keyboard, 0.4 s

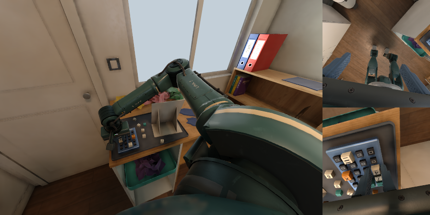R -210 457 349, -10 97 24, -94 0 -35, 21. L -375 169 21, 0 100 0, 67 0 74, 110. Base. Head -48 36. Camera 504, 0 59 81, 100 0 0

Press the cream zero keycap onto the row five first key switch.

R> r3 z9
